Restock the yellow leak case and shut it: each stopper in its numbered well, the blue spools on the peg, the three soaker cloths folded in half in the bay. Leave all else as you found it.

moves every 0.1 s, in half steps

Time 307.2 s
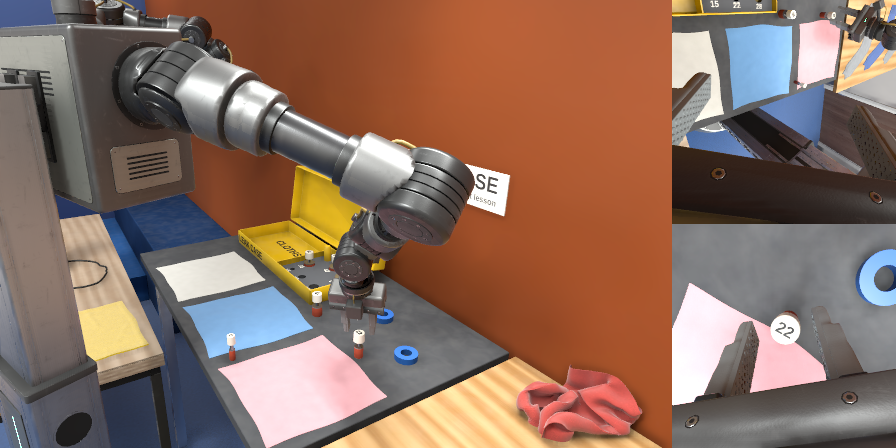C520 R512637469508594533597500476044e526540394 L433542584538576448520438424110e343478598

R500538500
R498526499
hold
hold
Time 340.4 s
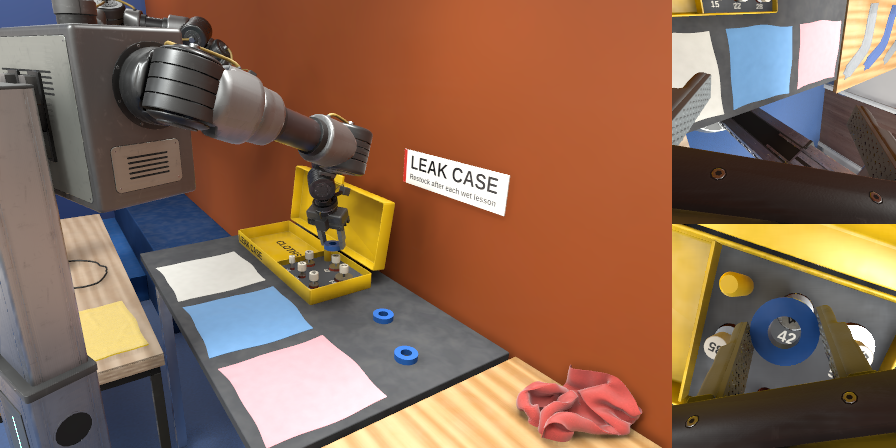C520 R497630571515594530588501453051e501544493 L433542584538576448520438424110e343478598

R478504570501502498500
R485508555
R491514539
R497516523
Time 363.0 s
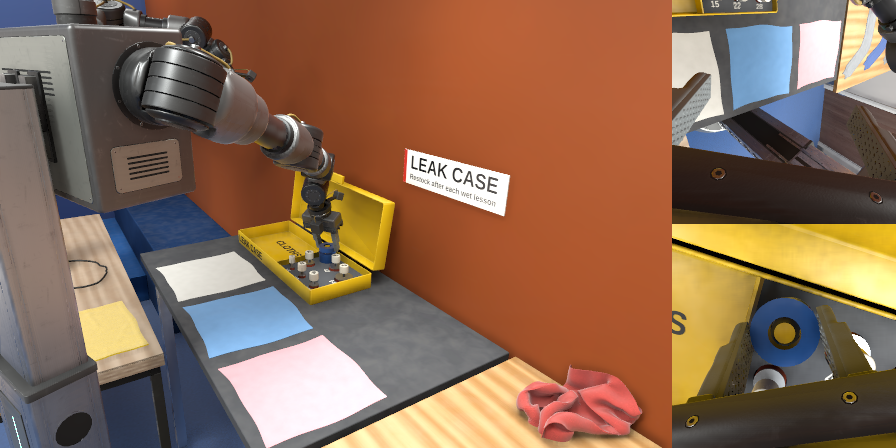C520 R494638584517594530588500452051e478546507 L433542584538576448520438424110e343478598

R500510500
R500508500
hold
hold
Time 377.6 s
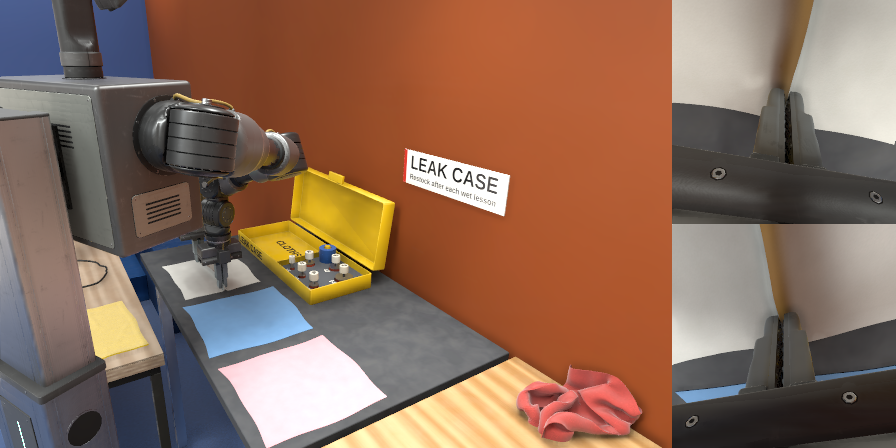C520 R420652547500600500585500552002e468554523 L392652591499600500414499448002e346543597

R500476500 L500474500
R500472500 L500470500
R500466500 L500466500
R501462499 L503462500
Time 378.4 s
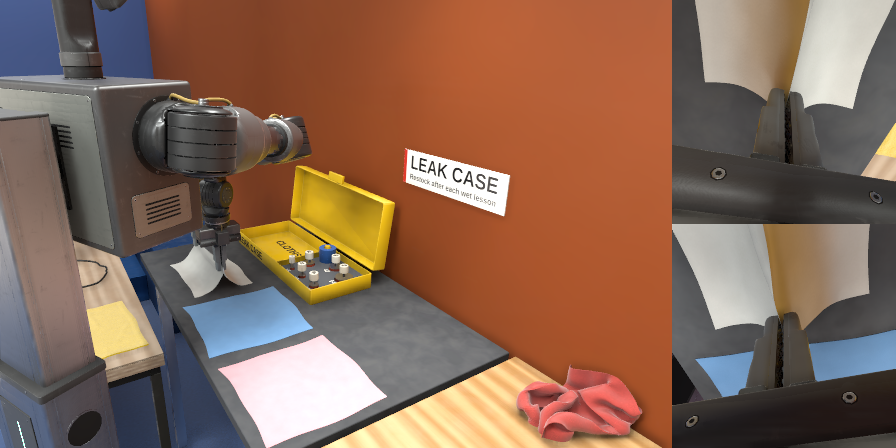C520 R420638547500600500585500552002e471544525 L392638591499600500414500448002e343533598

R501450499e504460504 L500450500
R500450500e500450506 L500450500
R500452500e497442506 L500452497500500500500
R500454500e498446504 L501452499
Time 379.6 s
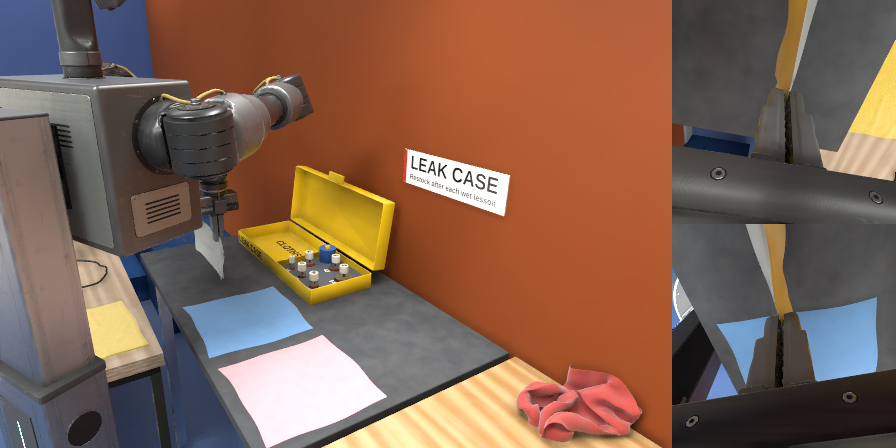C520 R420617547500600500585500552002e471523525 L392617591500600500414500448002e340519598

hold
hold
R500498500
hold
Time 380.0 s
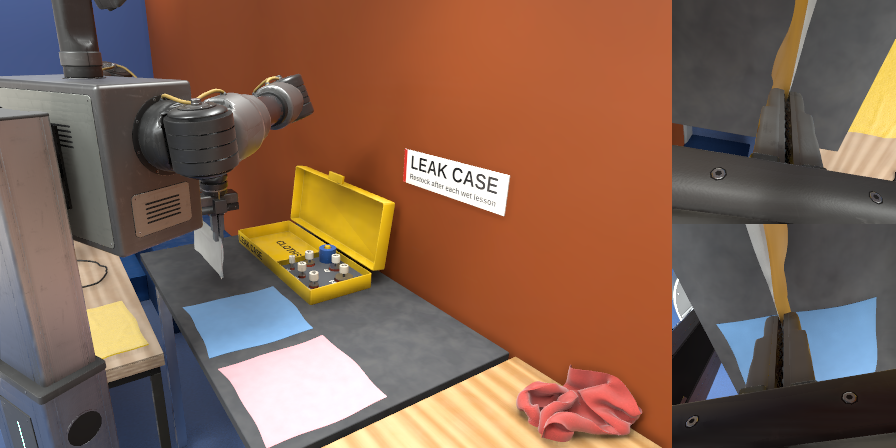C520 R420617547500600500585500552002e471523525 L392617591500600500414500448002e340519598

hold
hold
hold
hold
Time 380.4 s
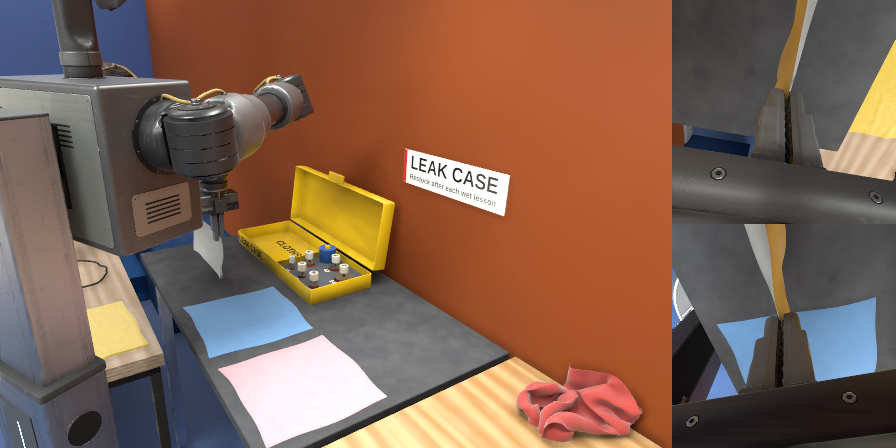C520 R420617547500600500585500552002e471522525 L392617591500600500414500448002e340519598

hold
hold
hold
hold
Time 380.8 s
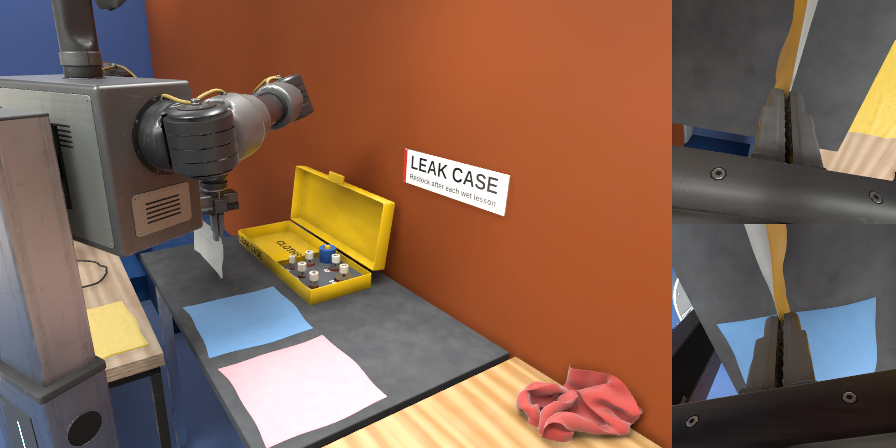C520 R420617547500600500585500552002e471522525 L392617591500600500414500448002e340519598

hold
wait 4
R513494510502502496500 L513492510502500496500
R525486523503502494500 L525484523503500494500
R539476538506500492500 L542476538506500492500
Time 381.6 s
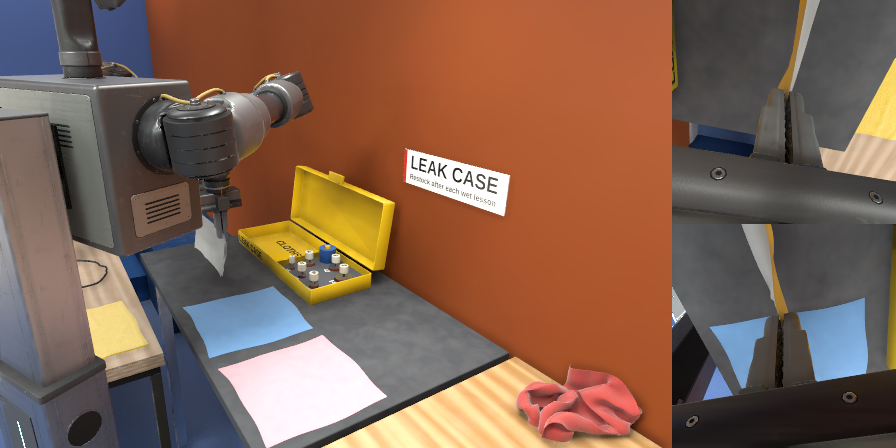C520 R423615550502600501586497551002e471521525 L395615594502600501414502448002e340518598

R550470546506500489500 L551472548509500489500
R558468552507500487500 L557470554509500486500
R558472555509500486500 L557472554509500486500
R557478556509500486500 L558478555509500486500
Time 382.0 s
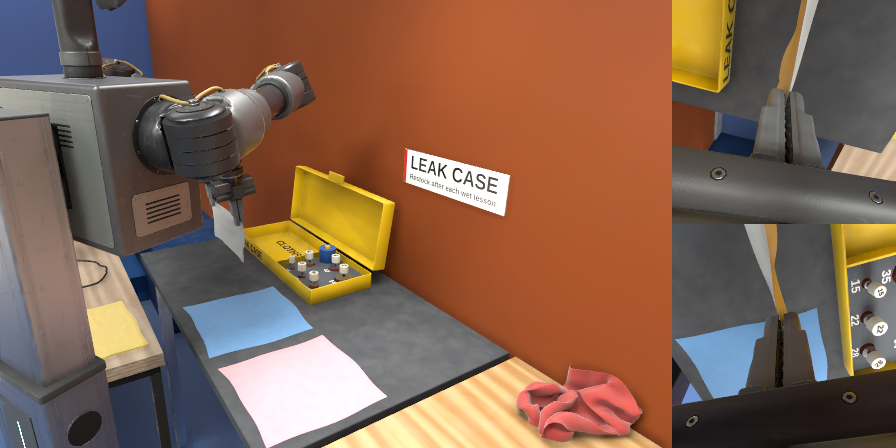C520 R434609560511599506585488551002e472516524 L407609604511599506415512449002e343516598

R557484556510500485500e490478498 L560484556509500486500e526496498
R560492556510500485500e489484500 L558492558509500486500e526500498
R561496558510500485500 L561496558510500485500
R561498558509500486500 L559498559510500485500
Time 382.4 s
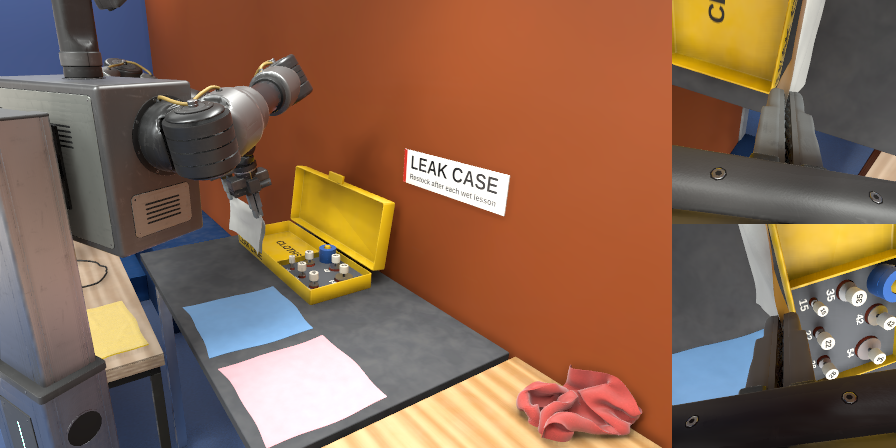C520 R444608570519597511583478550002e470513524 L417608614519598511416522450002e348516597

R558500558509500486500 L559500559510500485500
R561502558509500486500 L559500559509500486500
R560502556509500486500 L562502557509500486500
R562504554509500486500 L562504554509500486500
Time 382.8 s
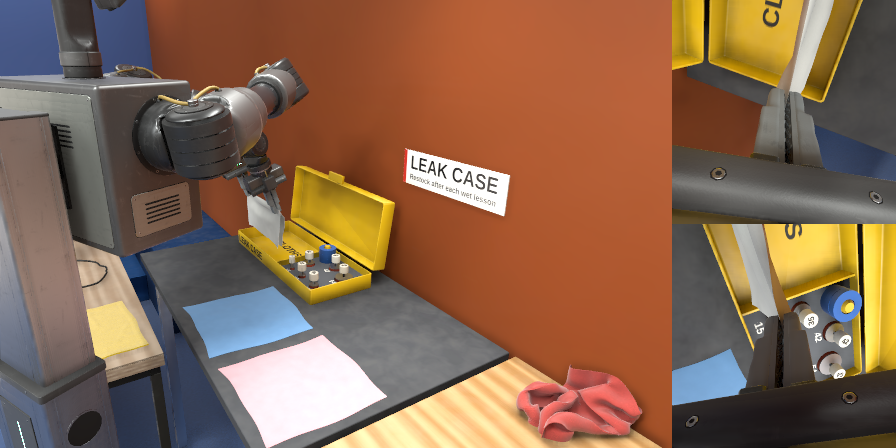C520 R456608582528595516581468549002e467515525 L429608626528595516419532451002e355520596

R563508551507500487500 L565508551509500486500
R564512547509500489500 L565512548509498489500
R565514545507500490500 L568516545507498490500
R567518541507500490500e501542504 L567520541506500492500
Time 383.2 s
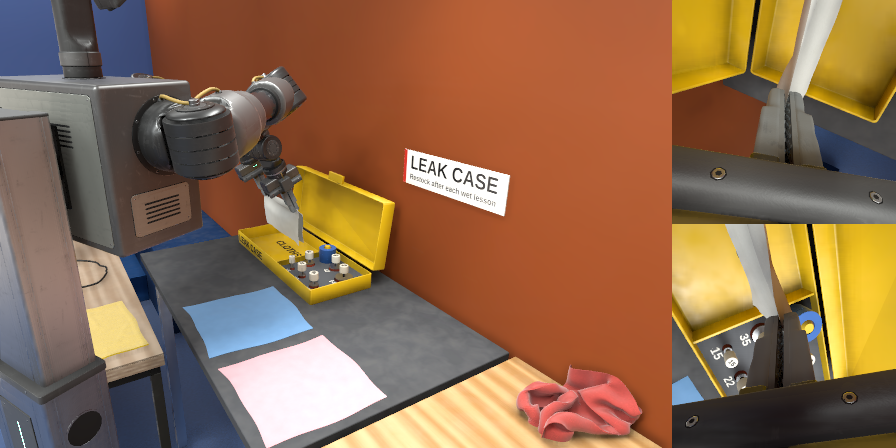C520 R469610591535591521578459547002e466520526 L442610635535591521422541453002e365526594

R567522541506500492500e503552503 L567522538506500492500
R564528538506500492500e501564504 L564526538506500492500
R560530537504498493500e491564503 L560532537506500492500
R546532528503500494500e483560502 L549532531
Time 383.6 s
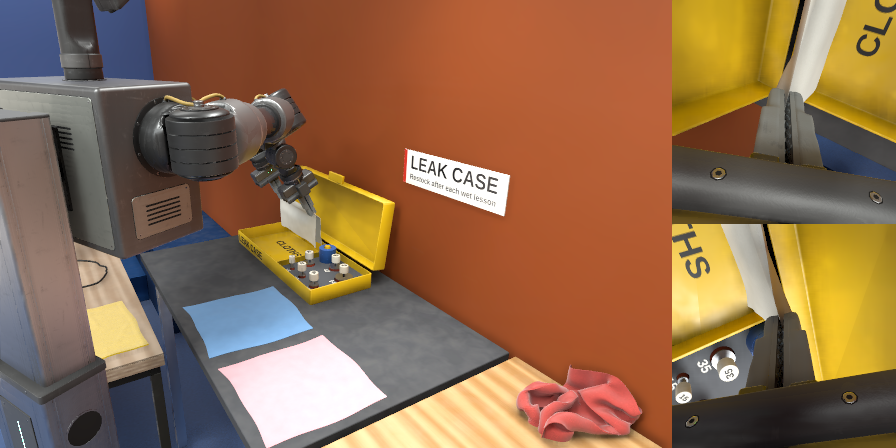C520 R481615599540589524576454546002e465532527 L454615643540589523424546454002e381535587

R533530521504500496500e483552502 L535532522504498496500
R520526512e483544500 L521526513e559550452
R514512506 L514512509503500497500e542534463
R504510502 L507508502e522524479
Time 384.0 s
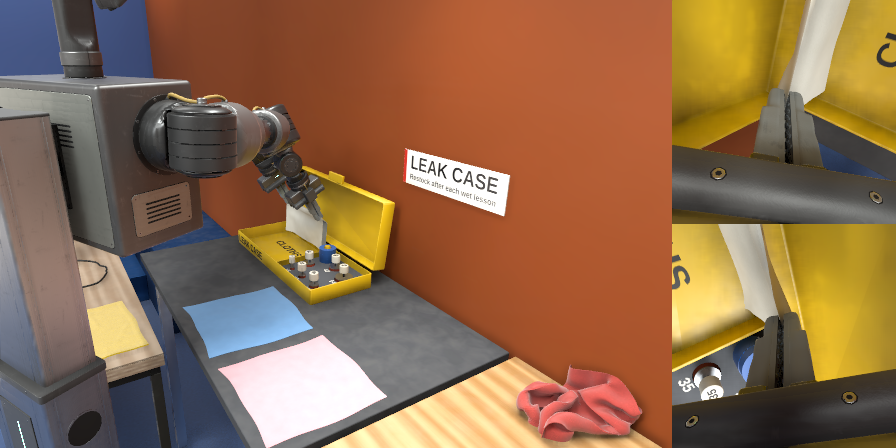C520 R487620602541588525575452545002e462540527 L460620646541587525425548455002e393545578

Le509508495
hold
hold
hold
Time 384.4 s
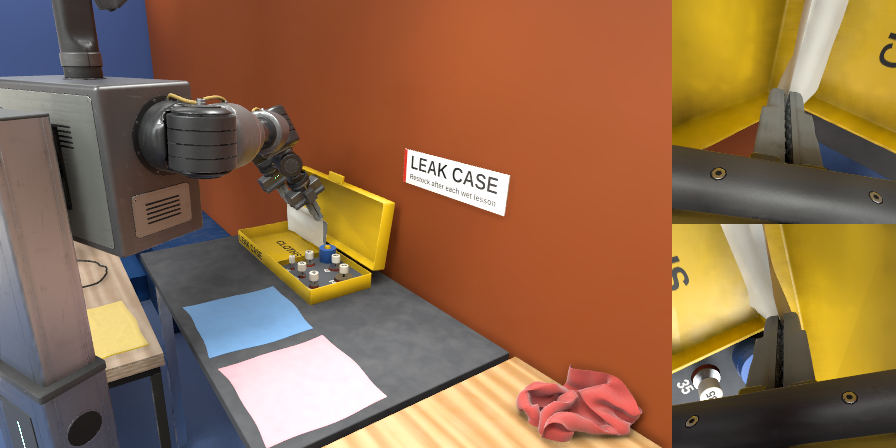C520 R487621602541588525575452545002e462541527 L460620646542587525425549455002e394546577

hold
hold
hold
hold
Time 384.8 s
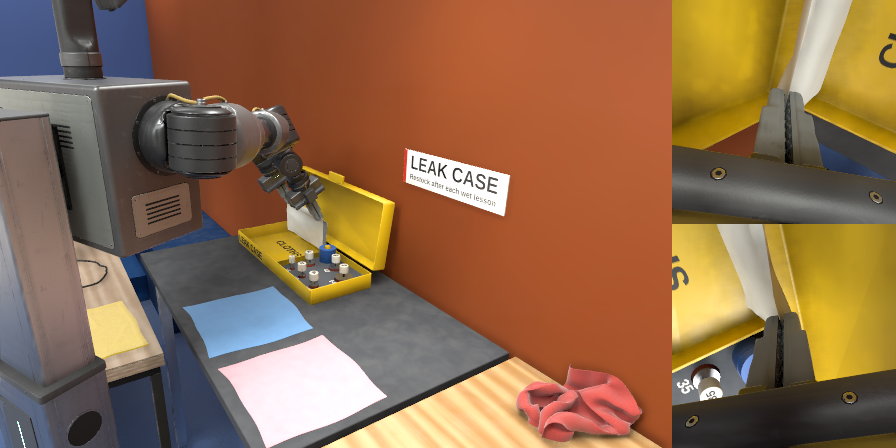C520 R487620602541588525575452545002e462540527 L460620646542587525425549455002e394546577

hold
hold
hold
hold
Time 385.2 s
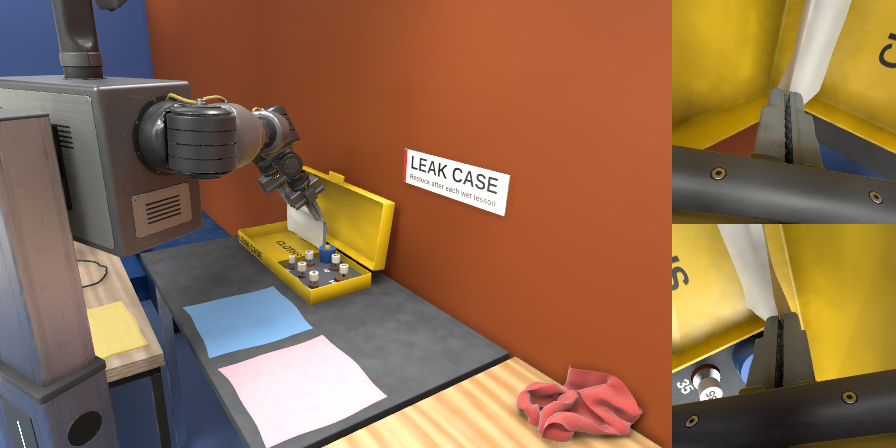C520 R487620602541588525575452545002e462540527 L460620646542587525425549455002e394546577

hold
R494514497 L494514497
R490530493 L489530494
R480538488 L480538488499500501500
R473534484 L475534485
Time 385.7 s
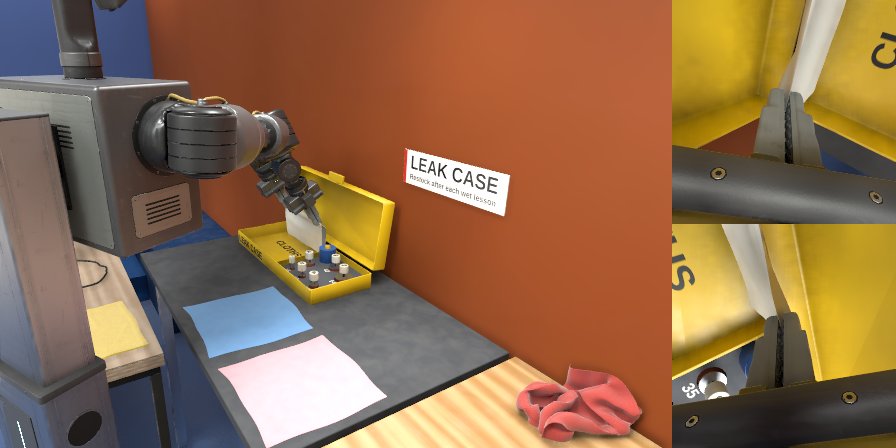C520 R485625601541588525575452545002e462543527 L458625645541588525425548455002e391547579

R468530481499500501500 L469528482499500501500
R467530479496500504500 L467528479498500504500
R468532481496500504500 L468530481497500506500
R471534481497500506500 L471534481497500506500
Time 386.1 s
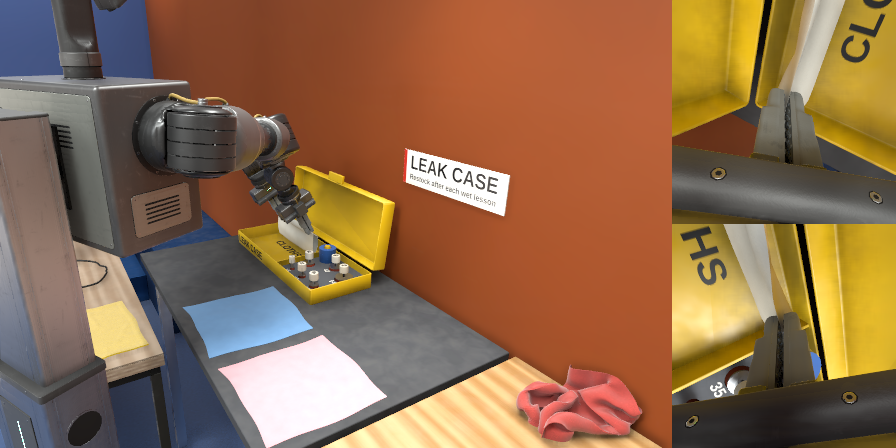C520 R479631597540589524576454546002e462546526 L452631642539589524424546454002e381547586

R472534482497500506500 L471534481496500504500
R472534482497500506500 L471534481496500504500
R468534481 L471534481496500504500
R469532480498500504500 L469534482498500504500
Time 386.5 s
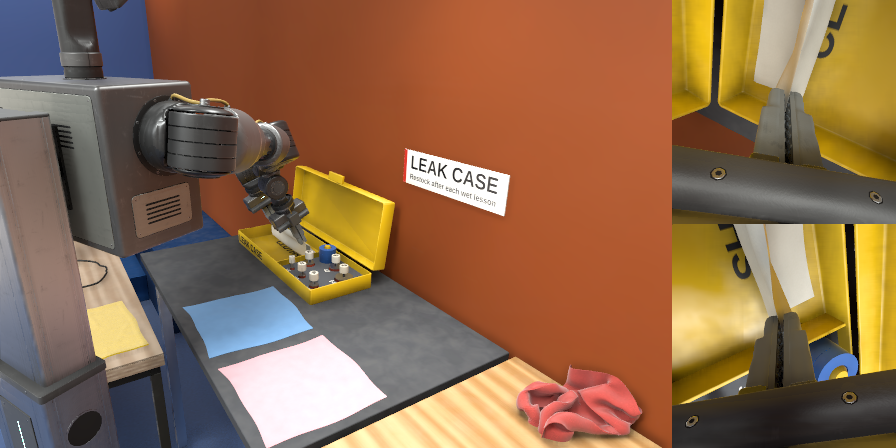C520 R473638594537590522577457547002e462549526 L446638638536591522423542453002e376549588

R469532480497500506500 L468532481498500504500
R471532481497500506500 L468532481497500506500
R468532481497500506500 L469532480497500506500
R468530481497500506500 L468530481497500506500
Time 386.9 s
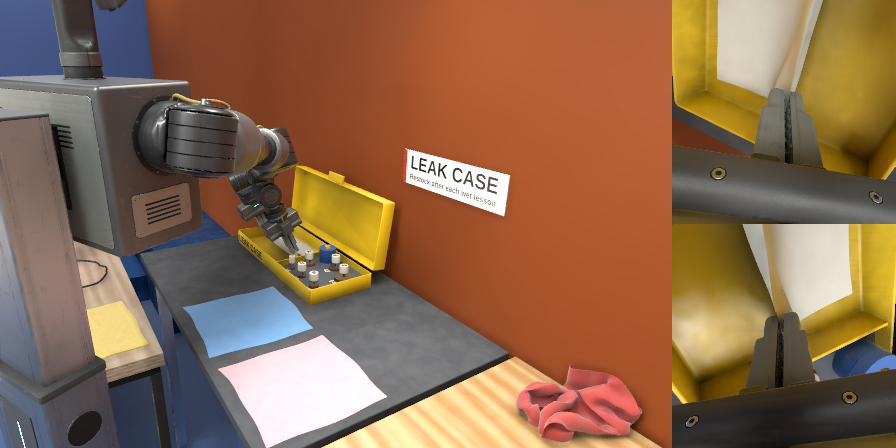C520 R468644591534592521579460547002e461553525 L441644635534592521421539452002e371551589

R468530481496500507500 L468528481497500506500
R469526482 L469526482496500507500
R478520485496500504500 L478520485
R485512490 L485514490497500503500
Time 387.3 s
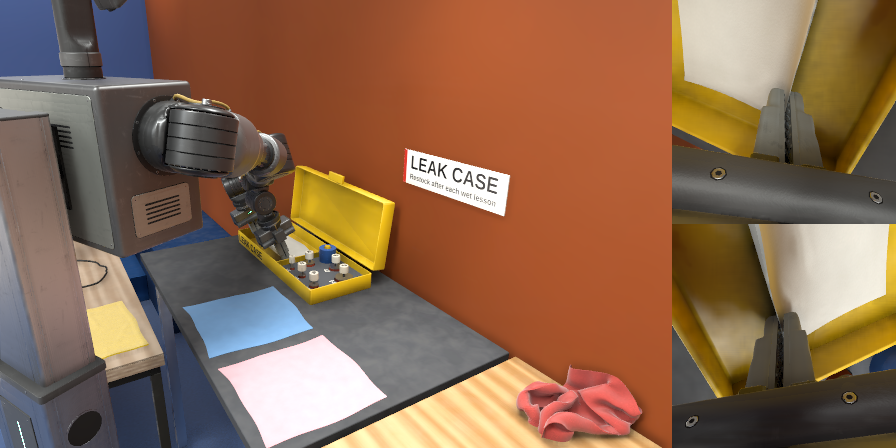C520 R462649587530593519580464548002e460556524 L435649631530594519420535451002e368553590

R493506496
hold
R501500499
hold
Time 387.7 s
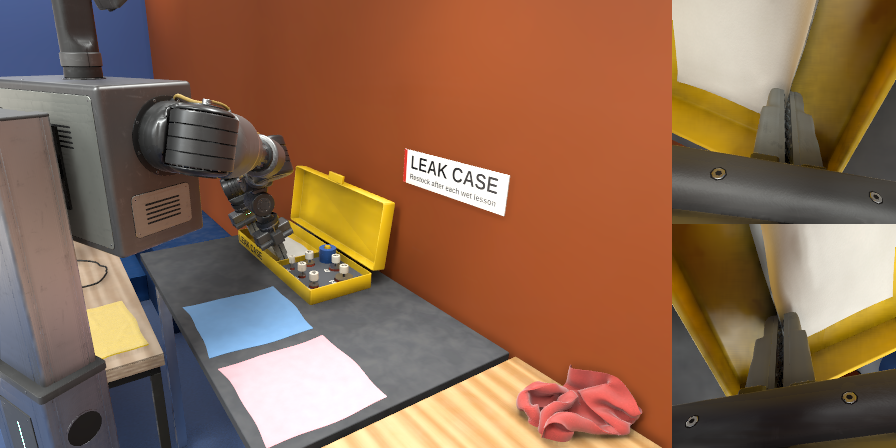C520 R460651586530594517580466549002e459556524 L433650630529594518420534451002e367553590

hold
hold
R500500500500500500514 L499500499500500500514
hold
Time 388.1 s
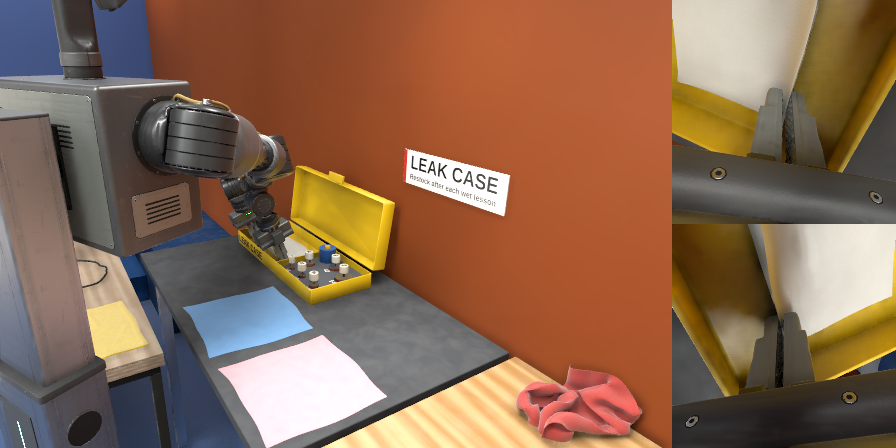C520 R460651586530594517580466549002e459556524 L433650630529594518420534451005e367553590

hold
hold
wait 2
R497482497 L497484497
R492464494 L493466496e486466514
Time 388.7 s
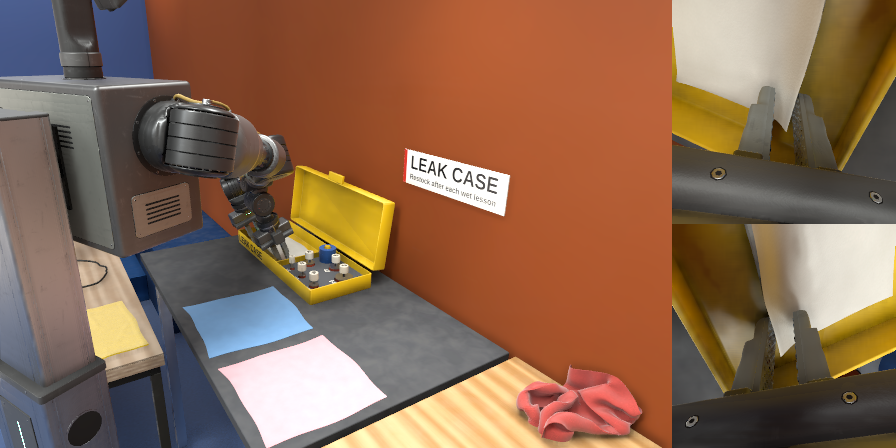C520 R460650586530594517580466549016e460556524 L433650630529594518420534451016e366553591

R489442491500500503500 L487442493499500501500e474448519
R483430485498500504500 L483428485498500504500
R482418476496500507500e542436504 L482416476496500507500
R480418467494500508500e542432501 L481418468494500508500
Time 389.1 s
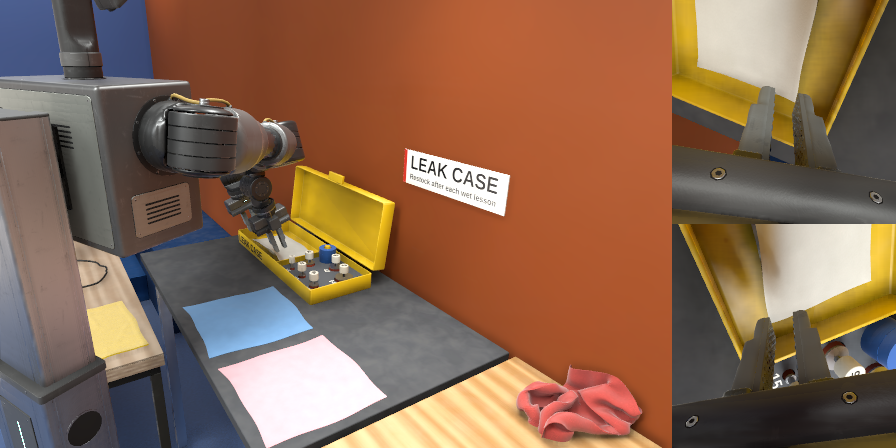C520 R458639584528594517581467549016e467546525 L431639628528594517419533451016e361542595

R488446473e530452499 L485446476496500507500
R495476486e513480499
Re500498500 L500498497
R501500501499500501500
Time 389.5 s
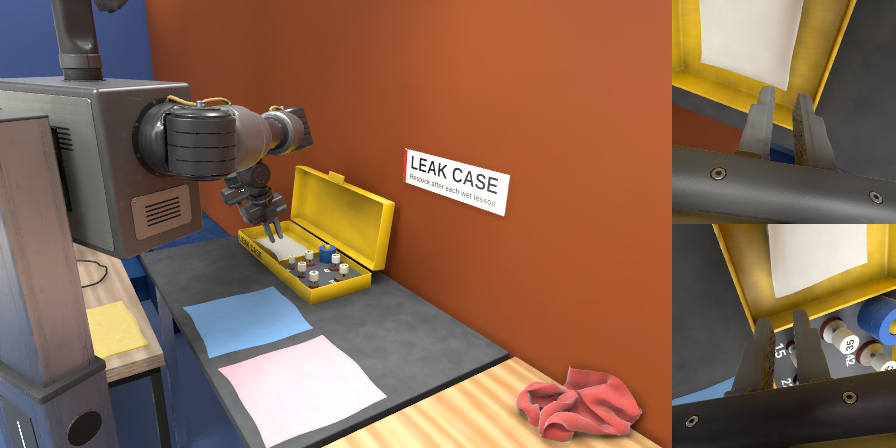C520 R455629580525596515582471549016e471540525 L428630624524596515418529450016e359537596

hold
hold
R499500499
hold
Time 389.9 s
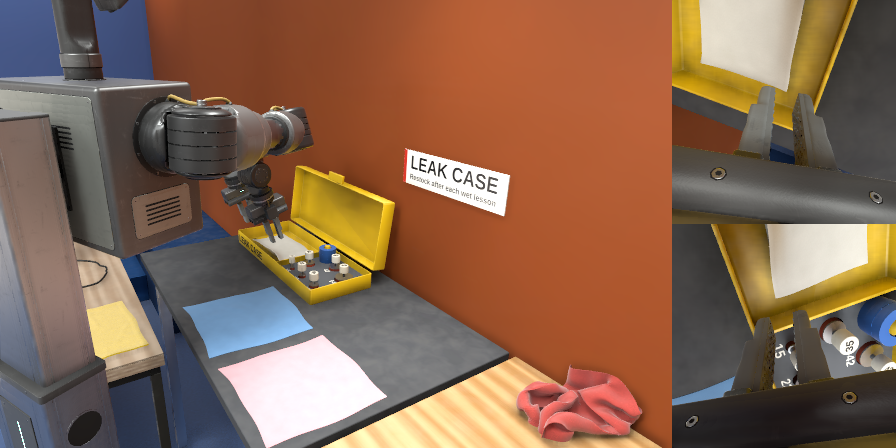C520 R456630580524596515582472550016e471540525 L429630624524596515418529450016e359537596

L500498500
hold
hold
hold
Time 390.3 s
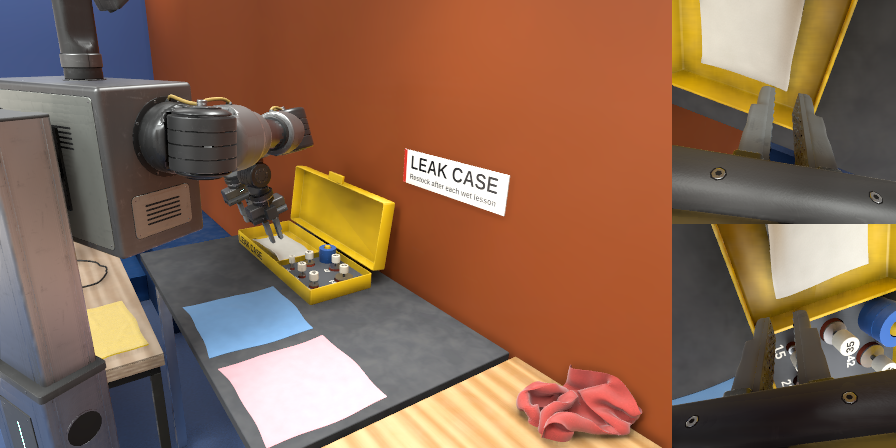C520 R455630580524596515582472550016e471540525 L429630624524596515418529450016e359536596

R498498483499500501534 L498498483499502501534
R494498464498500504500e527484494 L495498463497502503500
R491496442496500507500e541470488 L493496440496500507500
R490494423494502508500e547464485 L489496422496500510500
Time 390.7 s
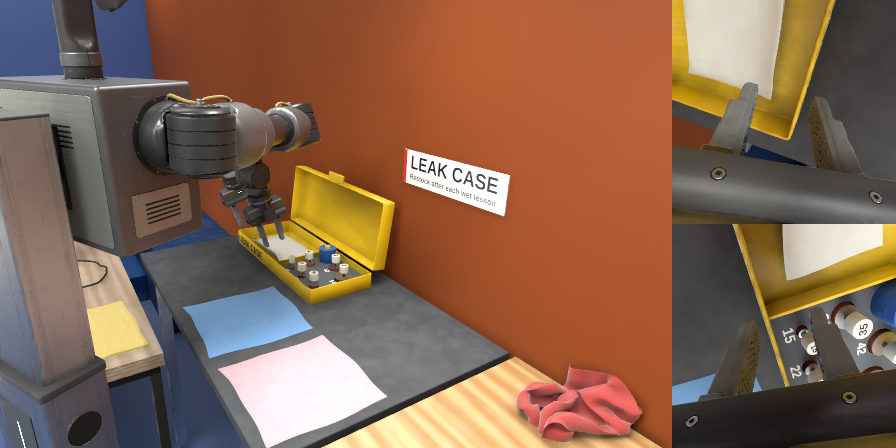C520 R454629572521597513583475550048e476537524 L428629616522597513417525450049e358536596

R488496406493502510500e548464484 L488494406494502511500
R485496395493502513500 L487496396493502513500
R484494391493502513500e554474479 L487494394493500513500
R484496388491502514500 L485496392493500513500
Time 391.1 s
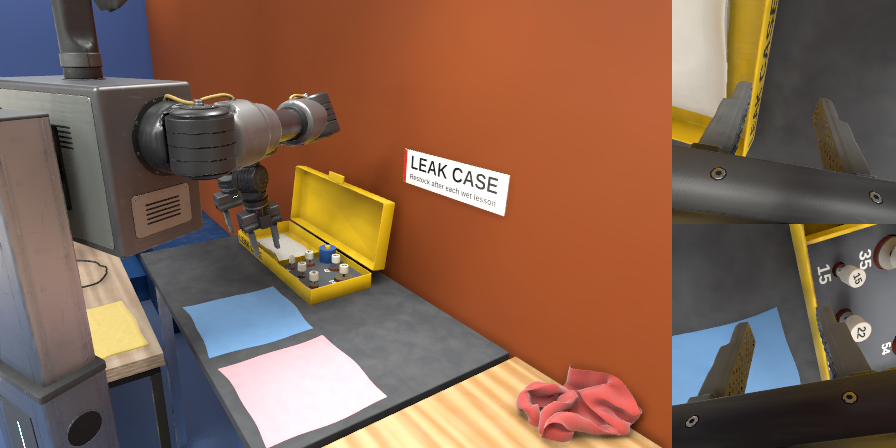C520 R451628552514599509585483550050e486532520 L425628597514599509415517450050e360534596

R488498389491500511500 L490498391491502511500
R493504391491500511500e537484481 L494502392493502510500e541500488
R501514394494502508500e534490481 L504514394494502508500
R509520394496502507500e539504477 L511520396496502507500
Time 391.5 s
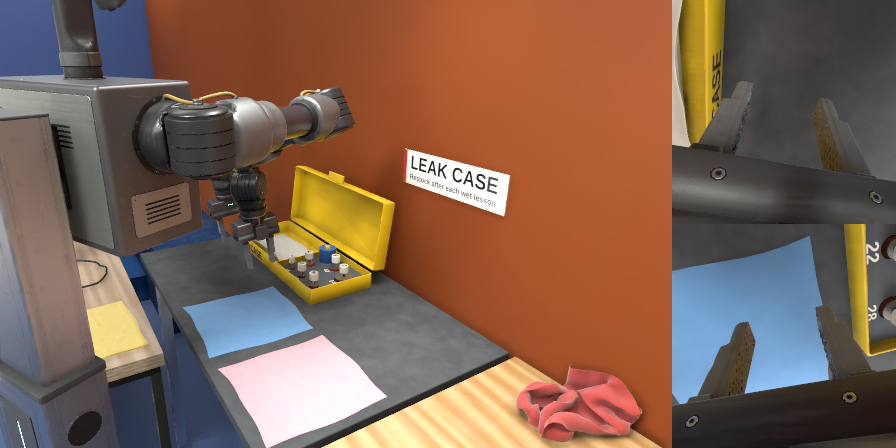C520 R450630531508600505586490550050e494529516 L424629576508600505414510450050e366534594

R511526393496502507500 L514528396496502507500
R515526397494500506500 L516526399496500507500
R514526398496500504500 L518526397497500506500
R514526398496502504500 L516526399497502506500
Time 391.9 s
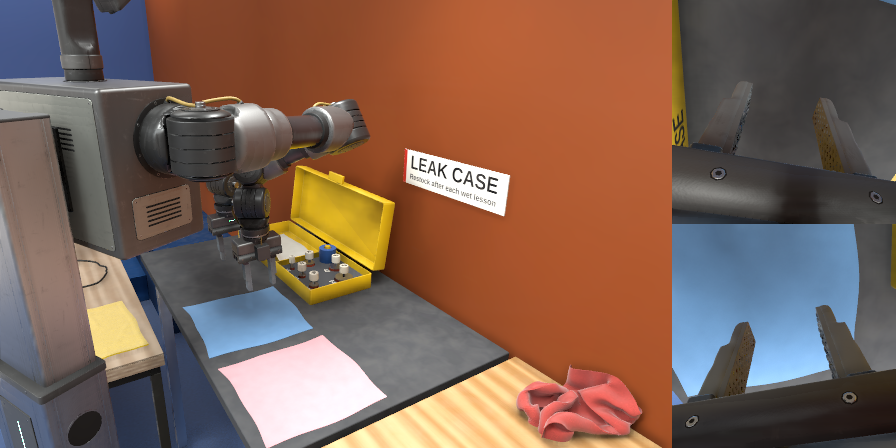C520 R453635511505600503587495549050e502535510 L427635556504600503413505450050e379540588

R511526396497502506500 L515524397496502504500e573510455
R514528396497502506500 L514526398496502504500e575502451
R514530401497500506500 L515528406498502504500
R512538411e532568458 L513538413497502506500
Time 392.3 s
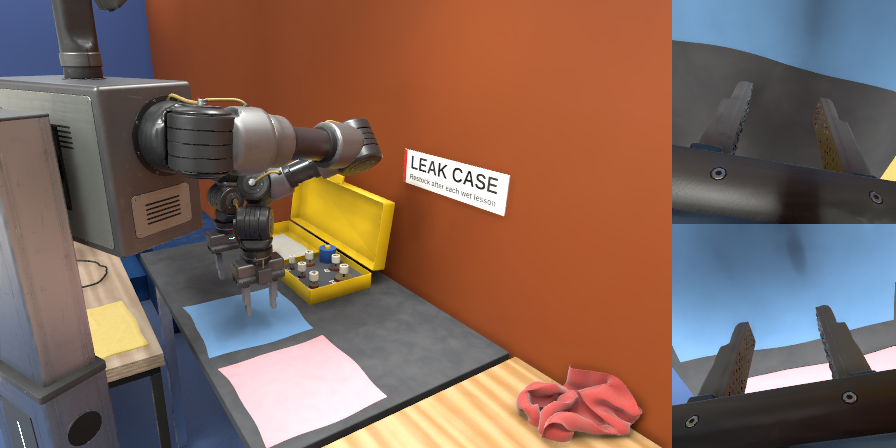C520 R456641491501600501587499549050e509545504 L430640536501600501412501452050e393543578

R508548439497500503500 L510548438
R504556466 L505558468
R500554489 L502554490
R499544499 L499544499
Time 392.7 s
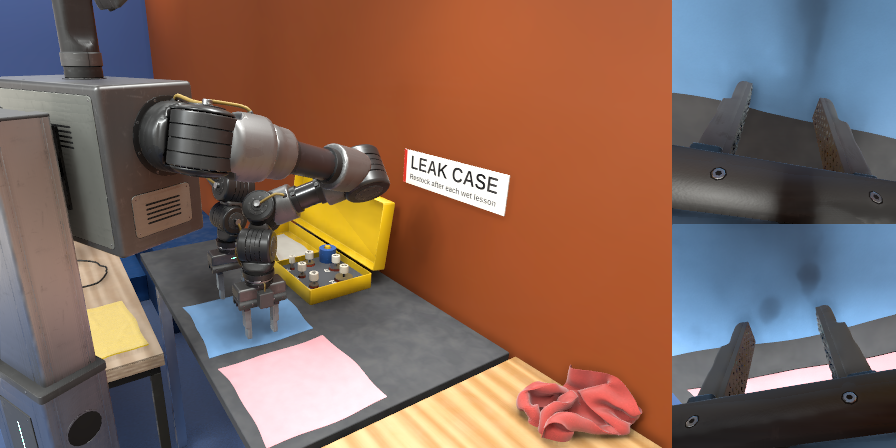C520 R456651484500600500587500549050e512558496 L431651530500600500412500452050e398552572

R499528501 L499526501
R500514500 L499514499e493520498
L500506500
hold
